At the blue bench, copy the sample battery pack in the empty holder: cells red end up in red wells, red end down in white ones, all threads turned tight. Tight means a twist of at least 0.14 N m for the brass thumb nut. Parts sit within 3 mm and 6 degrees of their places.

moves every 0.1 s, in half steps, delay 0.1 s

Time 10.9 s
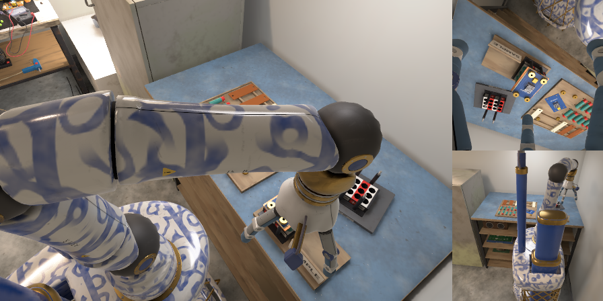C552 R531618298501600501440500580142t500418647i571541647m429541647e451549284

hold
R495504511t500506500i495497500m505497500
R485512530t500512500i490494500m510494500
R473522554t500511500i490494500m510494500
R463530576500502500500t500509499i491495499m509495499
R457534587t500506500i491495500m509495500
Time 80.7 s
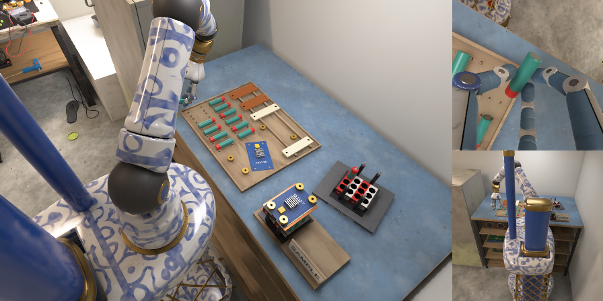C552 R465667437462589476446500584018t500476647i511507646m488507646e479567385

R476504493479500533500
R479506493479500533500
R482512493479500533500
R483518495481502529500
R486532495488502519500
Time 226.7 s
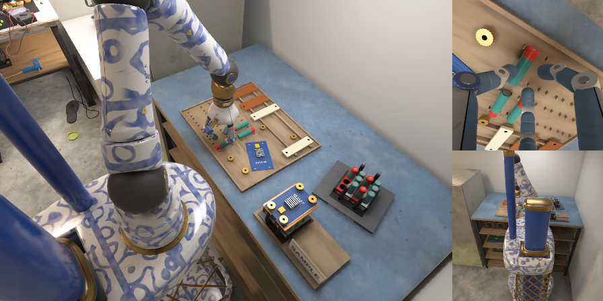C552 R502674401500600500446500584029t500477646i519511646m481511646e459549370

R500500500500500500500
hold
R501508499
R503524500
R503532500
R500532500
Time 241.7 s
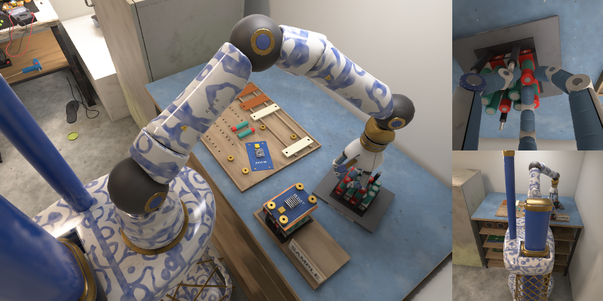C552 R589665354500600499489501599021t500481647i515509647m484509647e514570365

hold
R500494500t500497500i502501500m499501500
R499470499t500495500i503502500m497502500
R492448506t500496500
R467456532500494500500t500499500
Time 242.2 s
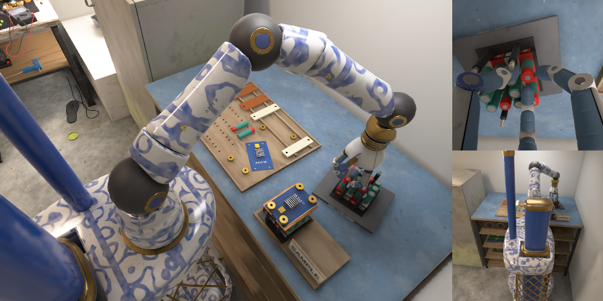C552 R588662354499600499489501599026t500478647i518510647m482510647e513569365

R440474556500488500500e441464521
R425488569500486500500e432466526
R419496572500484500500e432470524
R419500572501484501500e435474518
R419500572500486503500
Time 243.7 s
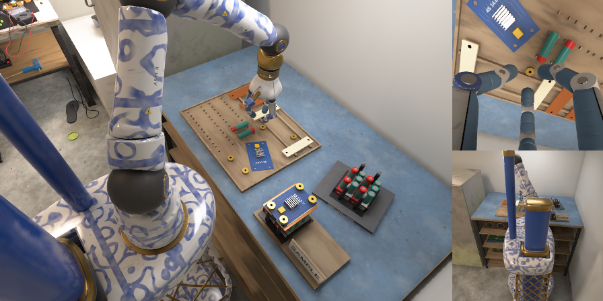C552 R529655409500600500453500588029t500477646i519512647m480511647e467552374

R444544552501490501500
R464566534501494501500
R482574516
R494568503
R500542497
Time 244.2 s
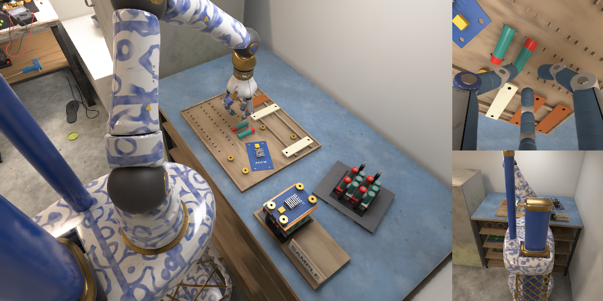C552 R516667422500600500446500584029t500477646i519512647m480511647e463559381

hold
hold
R500498500
hold
hold
R500516497
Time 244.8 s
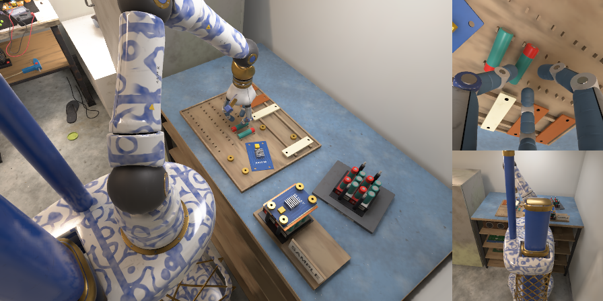C552 R516674422500600500446500584029t500477646i519512647m480511647e464561383

R501532496500498500500
R500534497e502518516
R499528499
R500516500
hold
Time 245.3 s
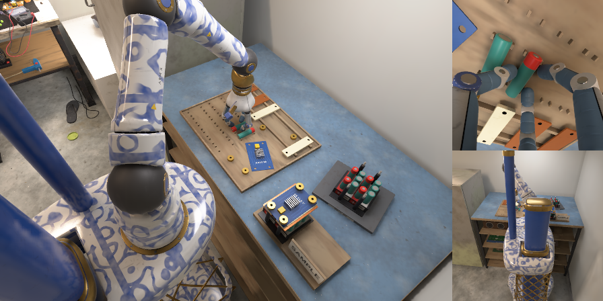C552 R516681421500600500445500584028t500477647i519511647m481511646e465564386

Ri501501500
Ri498499500m501500501
Ri496498500m503498501
Rm504498500
Ri496497500m505498500
Ri496497500m505498500
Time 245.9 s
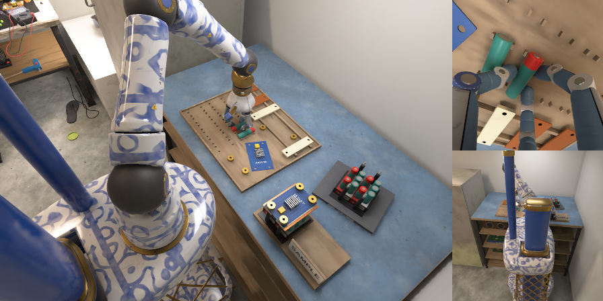C552 R516681421500600500445500584025t500477647i516509647m483509647e465564386

Ri495497500m501500500
Ri495497500m499500500
Rt500502499i498499499m502499499
Rt500504499i498498498m504498498
hold
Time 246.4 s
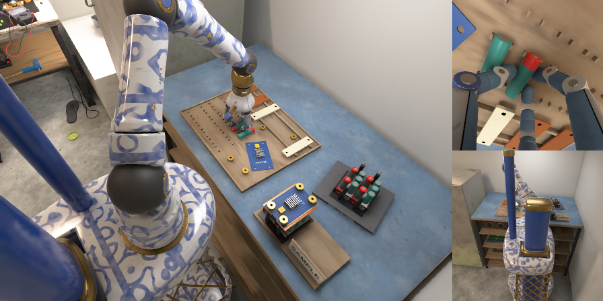C552 R516681421499600500445499584020t500476647i512508647m486508647e465564386

Rt500503499m502498499
Ri498497499
hold
R500496500
R500466500
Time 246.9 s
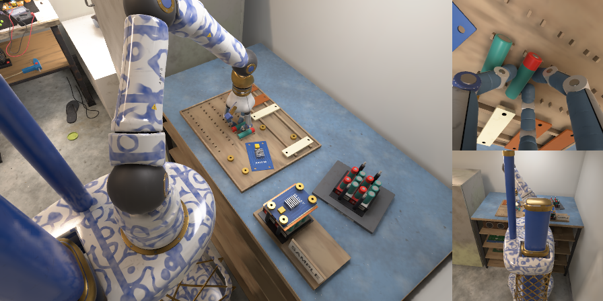C552 R516681421500600500445500584019t500477647i512508647m488508646e465565386

R497438500
R479434505496500507500
R461448509489500514500
R441472515483500523500i500497499m500498500
R427490518479500530500e499526524
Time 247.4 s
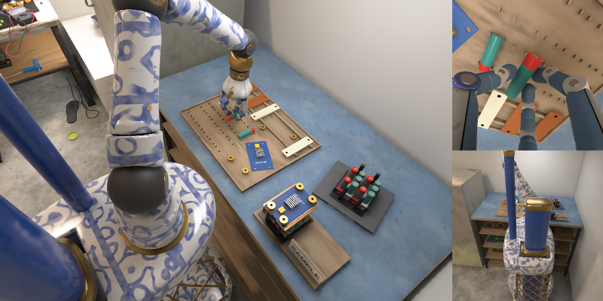C552 R511668422495600497445500584018t500477647i511507646m488508646e462559381

R421500521479500533500e502534530
R418502521479500533500
R417502520479500533500
R420502520479502533500
R420502520478502534500
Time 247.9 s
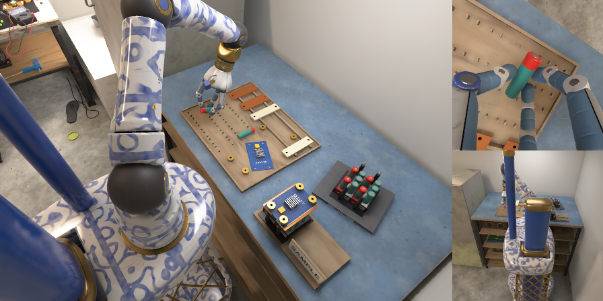C552 R487667427465591477445500584019t500476647i512507646m488508646e463567388

R417502520478500534500
R417502520479500533500e506552531
R418504518481502534500e505554530
R425510517481502534500
R435520515482502530500
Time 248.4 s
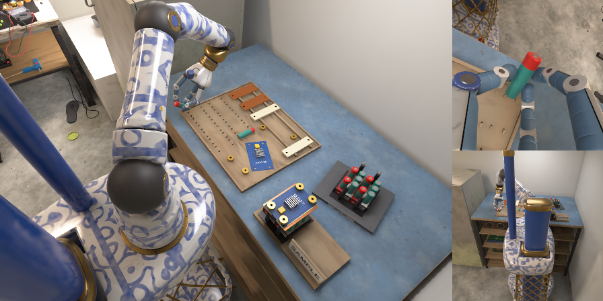C552 R464667432441571461446500584019t500476647i512507646m488508646e465579396

R455536512489502520500
R475546506
R490532502
hold
R500500500500500500500
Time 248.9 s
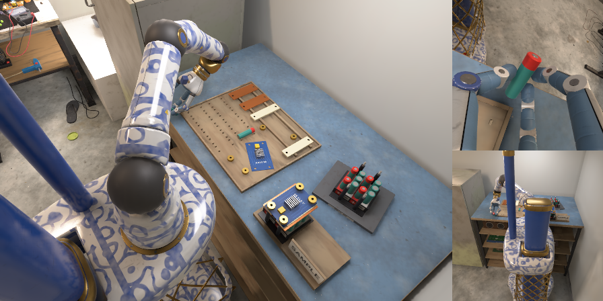C552 R455675434433560457446500584019t500476647i512507646m488508646e467591401

hold
hold
R503512500
R506520503
R509516506
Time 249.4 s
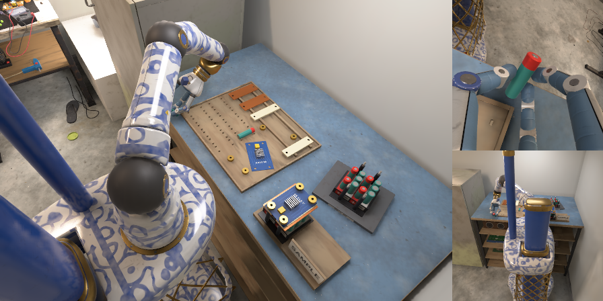C552 R456677434433560457446500584019t500476647i512507646m488508646e467592401

R510506507
R510498507499500499500
R510498507496500499500
R510500507494500500500
R511500508494500500500
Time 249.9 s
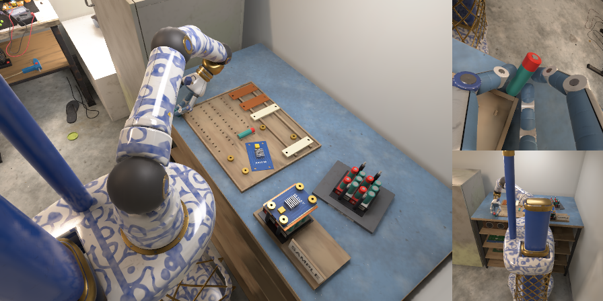C552 R458678436433560456446502584019t500476647i512507646m487508646e469596402

R510500507494500500500
R510502507494502500500
R509502508
R507502507497500500500
Ri498499499m502499499
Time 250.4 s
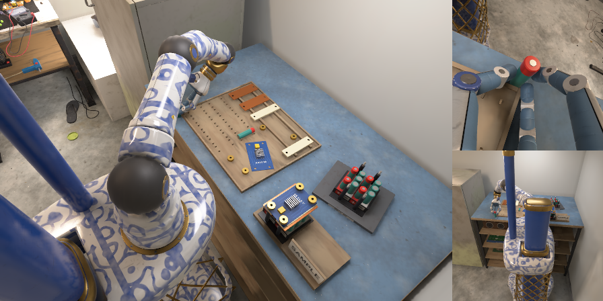C552 R461678438433558453446506584018t500477647i512506646m487506646e472602403

hold
hold
R499498499511500486500t500502500i500499500m501500500
R497494497519498471500t500499500m499500500e445424488
R497486494525498466500i501500500m498501500
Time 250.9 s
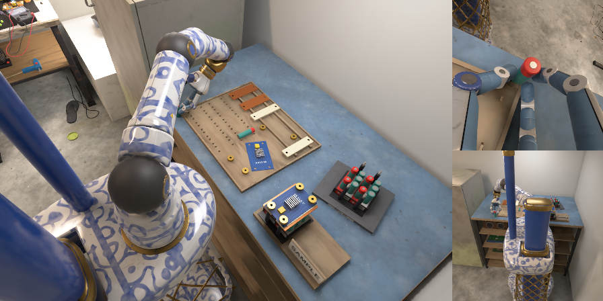C552 R461679439437564456446506584017t500477647i512507646m489506646e471600403

R498482493526498464500t500498500i502501500m497501500
R498480493526498464500t500498500
R496480493525498466500t500499500i503501500m497501501
R496482493525498466500t500501500i505503500m495503501e433430454
R497482492525498466500t500503500e433438451
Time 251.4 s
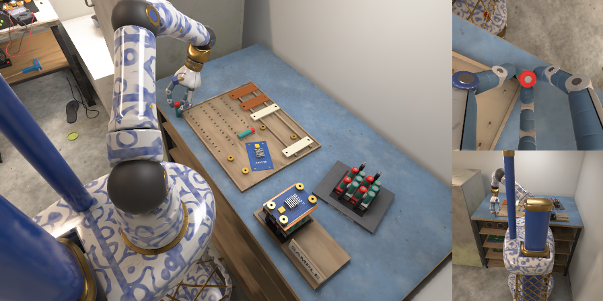C552 R461675438463589474447503585023t500475647i515508646m485508646e454576394

R496482490524498464500t500503500
R496484490524498464500i502501500
R494488492525498466500t500501500m499501500
R494490494524498467500t500503500i498499500m503499500
R496494496515498479500t500505500i496498500m505498500
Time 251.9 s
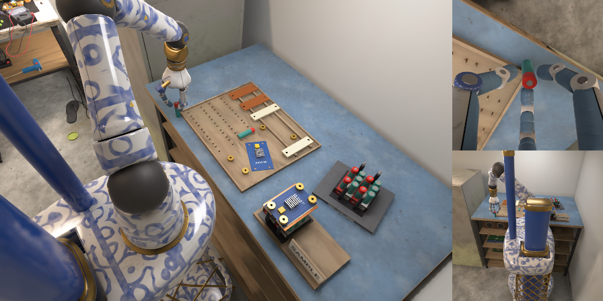C552 R461671436493600496447500584027t500478647i519511646m481510647e438561380

Rt500505500
R501502501500500497500t500505500i496498500m505497500
Rt500505500i496498500m505497500
Rt500505500i496497500m505497500
Rt500502499i498498499m503498498
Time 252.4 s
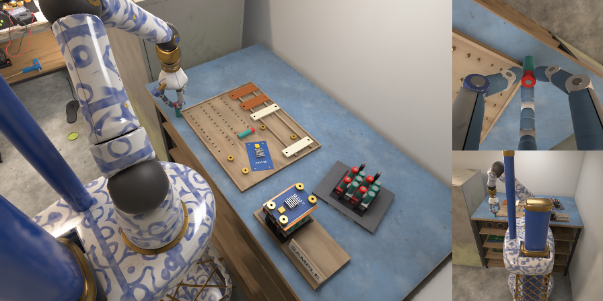C552 R461671436500600501446499584016t500485647i515509647m487508647e434559376

Rt500505497i493496496m507496495
R499498499i492496495m508495495
R499486499m507496496
R499472499
R499466499
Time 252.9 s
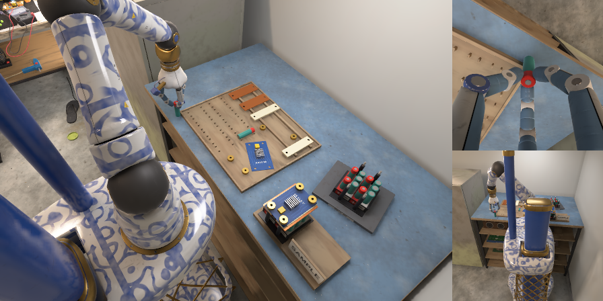C552 R461669436500600500446500584014t500485647i514508646m487507647e434558375

R499468499e494490486
R499480499
R500492500
hold
hold
R500466500
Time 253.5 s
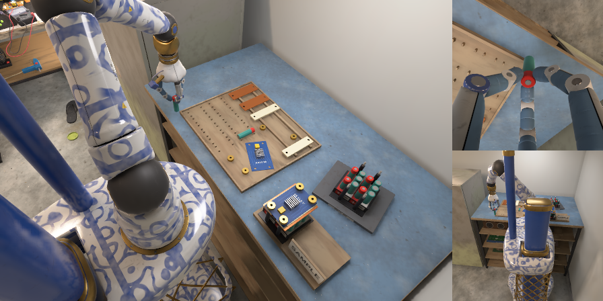C552 R461663436500600500446500584014t500485647i514508646m487507647e433556372

R503432497
R515414490500502500500
R532416481499504499500
R560444467499510499500e524474470
R581474454497514500500e528480480
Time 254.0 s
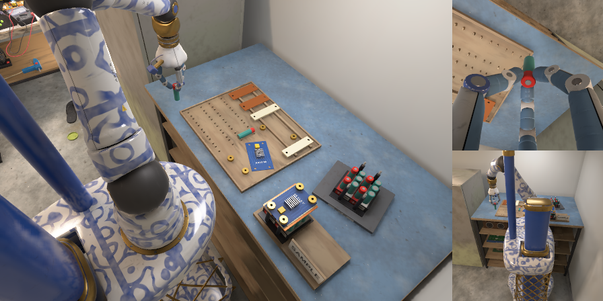C552 R463649434500600501447499585014t500485647i514508646m487507647e437549364

R593492448497516500500e532484487
R594498446499516499500e532486490
R593500445499516499500e532488492
R594500446499516499500e534492497
R594500446499516499500e533496501
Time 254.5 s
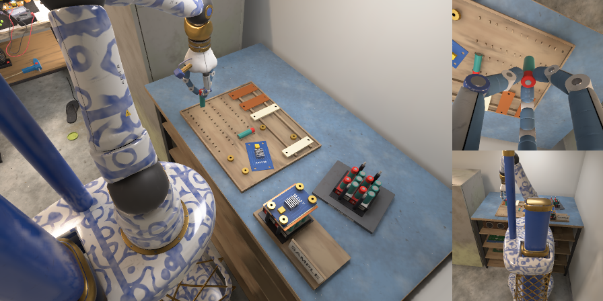C552 R485643421500600500459500591014t500485647i514508646m487507647e446544360

R593500448499516499500
R593498448499514499500
R593498448499514499500
R591500446499516499500e536506515
R591500446499516499500e536510521
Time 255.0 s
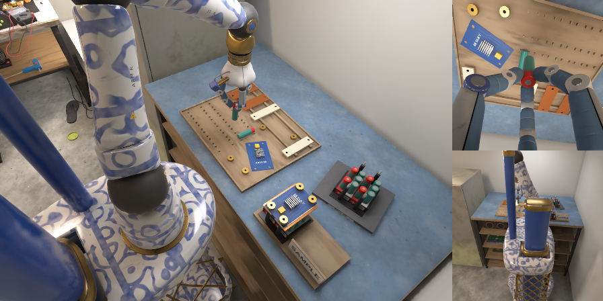C552 R511643406500600499472501596014t500485647i514508646m487507647e456543361

R593500448499516499500e541512521
R593500448499516499500e547516521
R593500448499516499500i493497497m508497496e551518519
R594500446499516499500e557520519
R594500446499516499500e560522516
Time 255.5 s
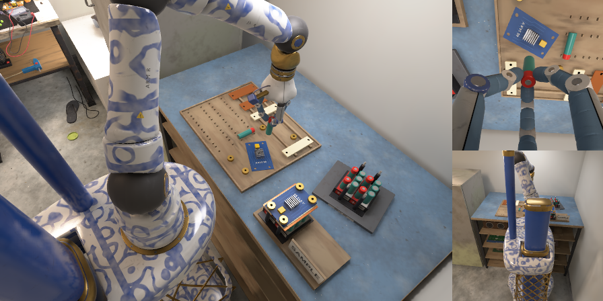C552 R539644389500600498489502599014t500485647i514508646m488507647e469547366

R594500446500516497500e564524515
R593500445500516497500e567528512
R593498448500516497500e569530506
R593498448499516499500e574534502
R594500446499516499500e576538496
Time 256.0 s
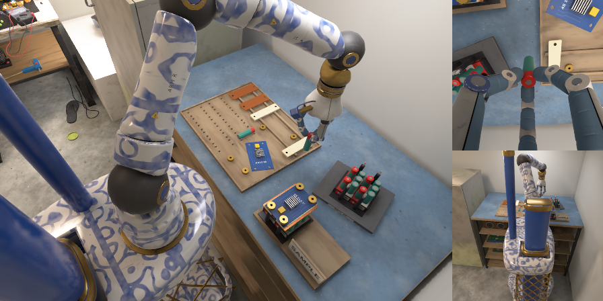C552 R562644376500600497502503600014t500486647i514508646m488507646e487555370

R594500446500516497500e578540489
R590504448500514497500e575542483
R574522455500512497500e568544485
R555542469500510497500
R528552485
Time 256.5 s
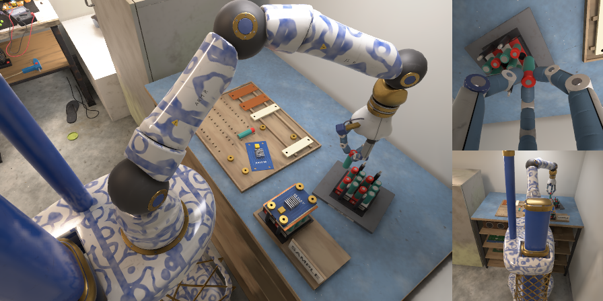C552 R589646360499600496518504598014t500486647i514508646m488507646e509567367

R508554497
R500546500
R500536500
R499520501
hold
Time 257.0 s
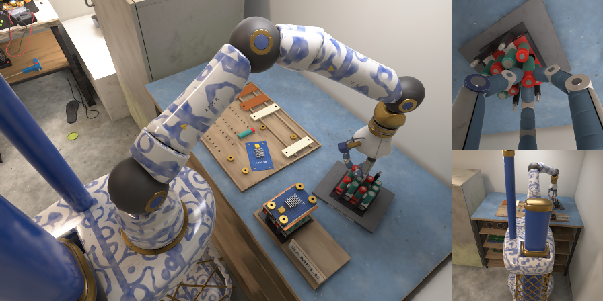C552 R592659358500600496520504598014t500486647i514508646m488507646e514573367

hold
hold
R501500499501500501500
R503502500
R503506500503500500500
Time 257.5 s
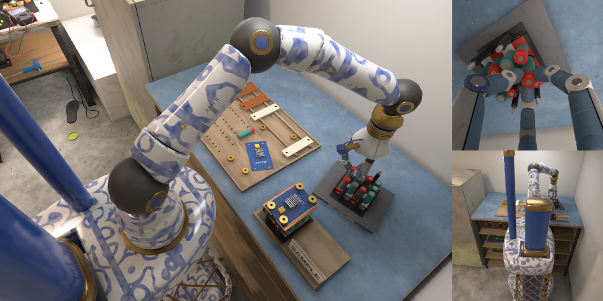C552 R592660358500600496520504598014t500486647i514508646m488507646e514573367

R500510500
R499512499
R500512500
hold
R500502500t500505497m507497497
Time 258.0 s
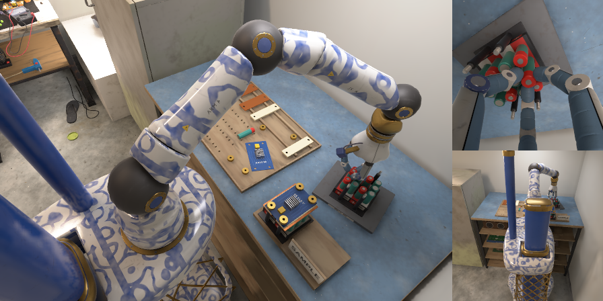C552 R593662358500600497520503598014t500486647i514508646m488507646e515574367

hold
hold
Rt500504499i494498498m505497498
Rt500501499i498499499m502499499
Rt500499500i501500500m499500500
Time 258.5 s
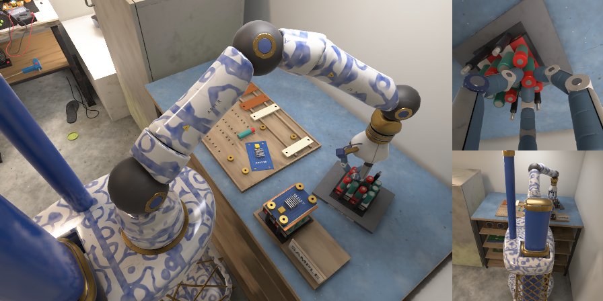C552 R593663358500600497520502598014t500486646i514508646m487507647e515574367

Rt500499500i501500500m499501500
Rt500498500i502501500m499501500
Rt500498500m498501500
Rt500497500i502501500m498502500
Rt500498500i501500500m498501500
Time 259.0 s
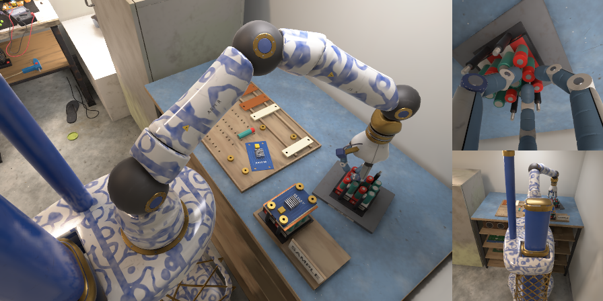C552 R593663358500600497520502598019t500483646i516509647m486508647e515574367

hold
Rm499501500
hold
hold
R499494501t500498500i501501500m497502500
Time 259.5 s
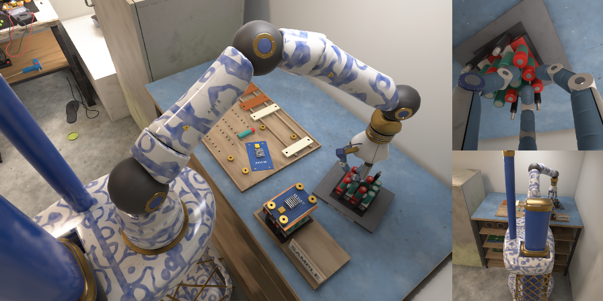C552 R593663358500600497520502598022t500481646i517509647m484509647e515574367

R497472503500502500500t500497500i502502500m496503500e490492504
R489454509500510500500t500497500m497502500
R458464529500540500500i502501500
R429486551499570499500
R413498563497584500500t500499500e423484553
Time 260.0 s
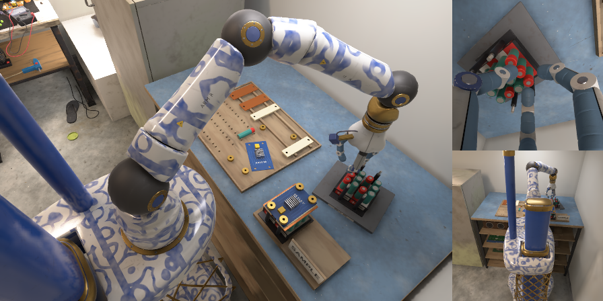C552 R586656363500600498540502592029t500478646i519511647m481512647e510570369

R412500562499584501500e422492552
R413500561500584500500e419494546
R412500562500586500500e417498542
R413500563499586501500e416502538
R413500563499584501500e416506535
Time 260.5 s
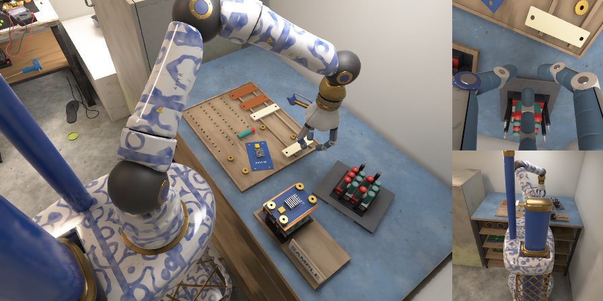C552 R563655380500600499594501535030t500477646i520511647m481512647e487567382

R413500561500584500500e413512532
R413500561500586500500
R413500561500584500500
R413502561500584500500e411524520
R417508559499590499500
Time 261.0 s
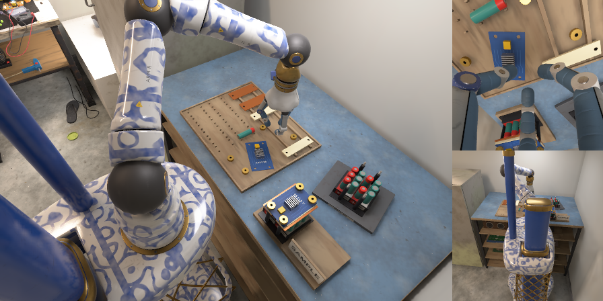C552 R539655398500600500590500457030t500477646i520511647m481512647e463570390

R424520555499586499500
R443544542500560500500
R464564526501530501500e475542517
R482574513
R493568504
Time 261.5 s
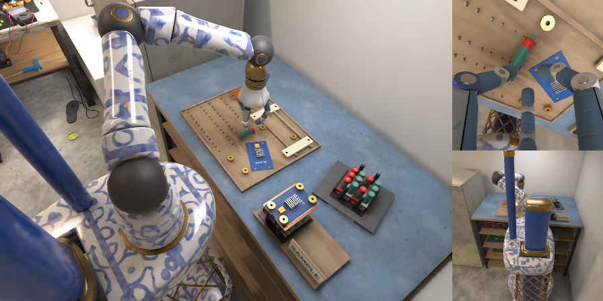C552 R523667409500600500555500416030t500477646i520511647m481512647e446580395

R500540500500500500500
R501512499
hold
hold
hold
R500500500
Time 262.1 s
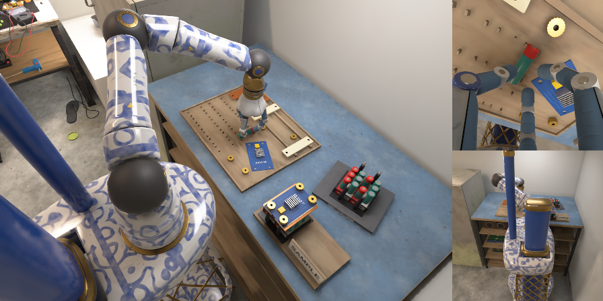C552 R523674409500600500554500416030t500477646i520511647m481512647e446584397

R500508500
R501524501
R501532504
R500532503e504520510
R500522500e502516507
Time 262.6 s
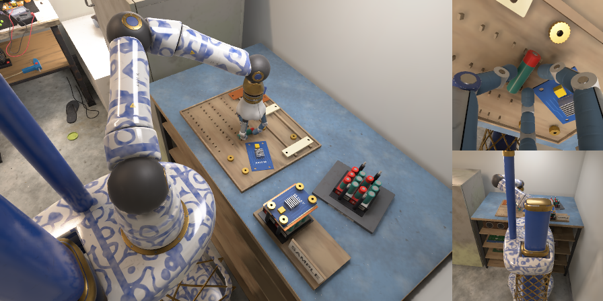C552 R523678410500600500554500416030t500477646i520511647m481512647e447586398

R499510499e500508503
hold
hold
R500502500t500504500i496498500m504497500
hold
Rt500499500m504497500
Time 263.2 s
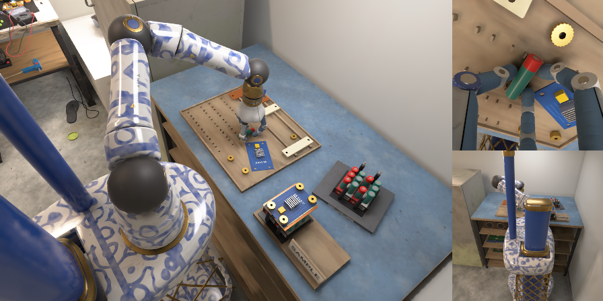C552 R523681410500600500554500416029t500477647i519511646m481511647e447588399

Ri496497500m505497500
Ri496497500
Ri496497500m505497500
Ri496497500m501499500
Ri499499500m501499500
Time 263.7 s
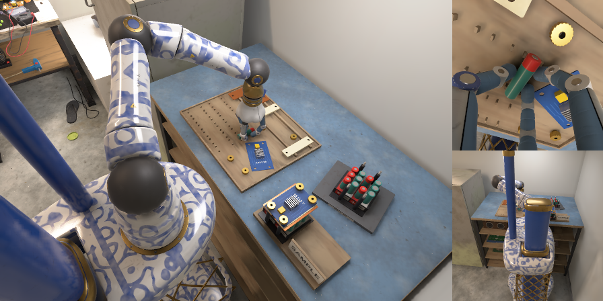C552 R523681410500600500554500416022t500476647i514508647m486508647e448588399

Rt500503499i498498499m504498498
hold
Rt500504499m504497498
Rt500503499m501497499
Ri499498499
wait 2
R497468500
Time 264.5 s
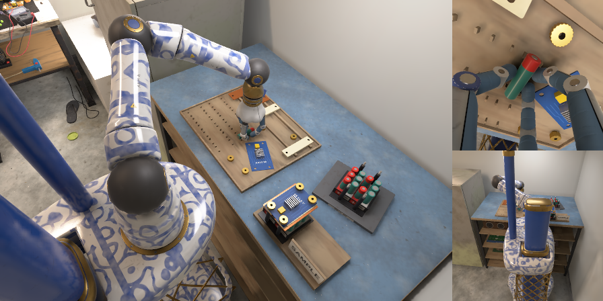C552 R523681410500600500554500416018t500476647i512508646m489507646e448588399

R493436502501496501500
R477432506510472498500i498498499m502498499e474448472
R461450512517446497500e463442464
R444472518524426495500e465436455
R435490521530412495500e478438454
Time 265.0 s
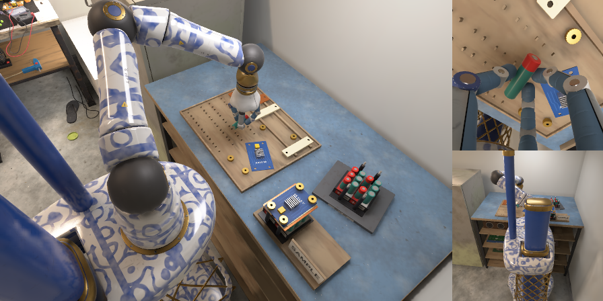C552 R518669412501600507571505430018t500476647i511508646m489507646e442577393

R430498521531406494500e491442455
R430500521531406494500e504448462
R431500522530406495500e515458470
R432500524531406497500e522470480
R432498524528406502500e531486494
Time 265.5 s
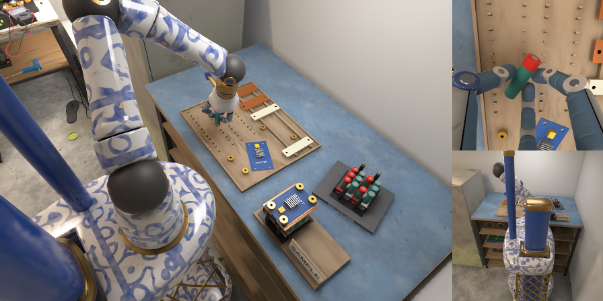C552 R497667419487594533598507519018t500476647i511507646m489507646e440563382

R432498524526406511500e540500511
R434498528519406521500e550520529
R435500529512406528500e553538543
R435500529508406532500e552554550
R435500529506406534500e543564550
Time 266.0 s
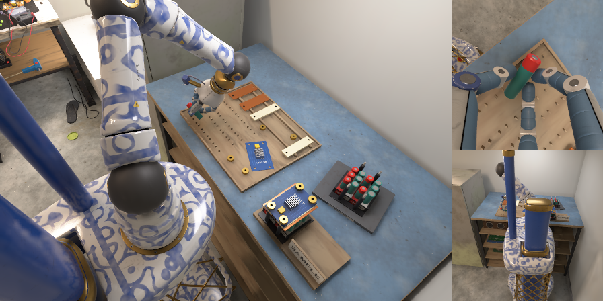C552 R478667426447582520546507589018t500476647i511508646m489507646e450565386

R435502529506406534500e533572549
R435504529506406534500e526580548
R441510526505410532500i500498499m500498499e532582542
R448520522505418530500e540578533
R465534516505450518500e533558521
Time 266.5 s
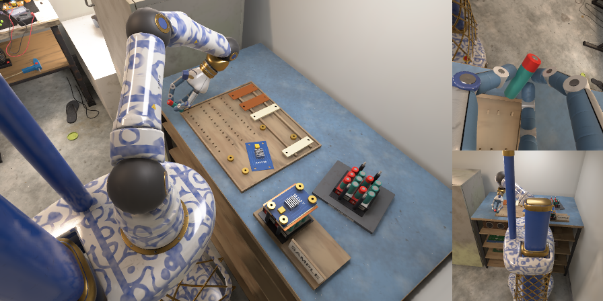C552 R459668433431563466459504591018t500476647i511507646m489507646e459584398

R480544509
R490530502
R497510500
hold
hold
